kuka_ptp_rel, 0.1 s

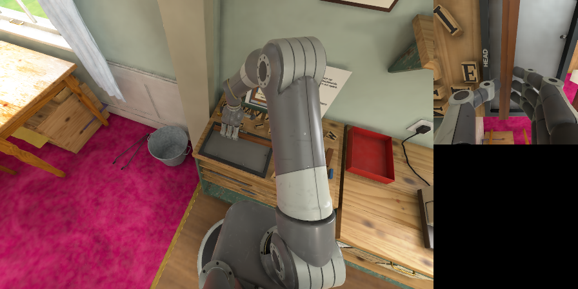R joints -30 48 3 96 -19 48 -154, 536 291 74, -5 -6 -100, -100 3 5, 20, tips 0 -22 174, 30 21 178, 0 21 177, -30 21 177. Torso joints 885. Base. Camera 2 180 877, 46 17 -87, 35 -94 0

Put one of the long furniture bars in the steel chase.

PTP_REL {A1 -0.04, A2 0.56, A3 0.02, A4 -0.01, A5 0.06, A6 -0.68, A7 0.37}
GRIP(5.3)
